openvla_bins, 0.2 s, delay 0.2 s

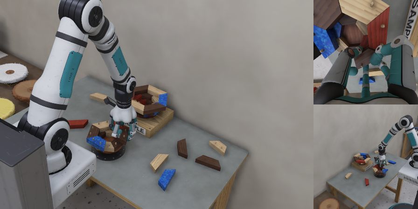R -142 122 1459, -8 81 57, 99 11 -2, 44, tips 0 -26 153, 26 -8 108, 18 26 150, -19 26 151, -25 -9 108. Base. Camera 1048, 8 -81 -58

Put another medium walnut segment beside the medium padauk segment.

128 130 130 128 128 128 47 128 128 128 128 128 128 128 128 128 128 128 128 128 128 128 128 128 128
